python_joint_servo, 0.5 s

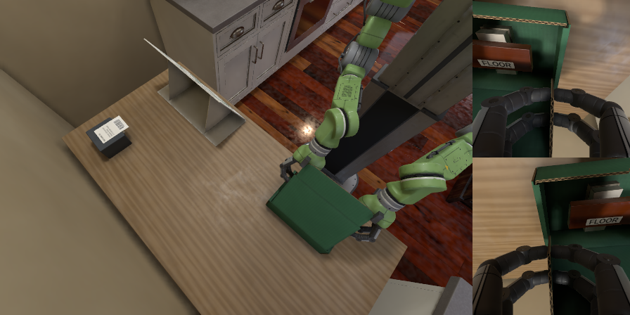R joints -19 -40 56 88 17 -89 -43, 471 -107 940, 51 1 -86, 4 100 3, 0, tips 18 -9 129, 18 6 130, -18 7 130, -18 -8 131. L joints -18 -42 57 88 16 -88 -42, 467 117 939, 51 1 -86, -7 100 -3, 0, tips 18 8 130, 18 -7 130, -18 -7 130, -18 7 131. Torso joints 810. Base. Camera 766 -95 1625, -31 -27 -91, -70 72 2
right.servo_j([-0.324, -0.705, 0.985, 1.533, 0.291, -1.545, -0.745])
right.gripper.move(0.000)
right.move_thumb(0.018, -0.009, 0.129)
right.move_index(0.018, 0.006, 0.130)
right.move_middle(-0.018, 0.007, 0.130)
right.move_ring(-0.018, -0.008, 0.131)
left.servo_j([-0.309, -0.731, 0.998, 1.538, 0.281, -1.542, -0.729])
left.gripper.move(0.000)
left.move_thumb(0.018, 0.008, 0.130)
left.move_index(0.018, -0.007, 0.130)
left.move_middle(-0.018, -0.007, 0.130)
left.move_ring(-0.018, 0.007, 0.131)
torso.move(0.810)
base.move(0.000, 0.000, 0.000)

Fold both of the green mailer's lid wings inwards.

right.servo_j([-0.461, -0.800, 0.678, 1.657, -0.301, -0.877, -0.594])
right.move_thumb(0.018, -0.004, 0.127)
right.move_index(0.018, -0.002, 0.126)
right.move_middle(-0.018, -0.003, 0.125)
right.move_ring(-0.018, 0.005, 0.124)
left.servo_j([-0.453, -0.825, 0.693, 1.661, -0.310, -0.890, -0.560])
left.move_thumb(0.018, 0.002, 0.127)
left.move_index(0.018, 0.001, 0.127)
left.move_middle(-0.018, 0.004, 0.124)
left.move_ring(-0.018, -0.004, 0.124)
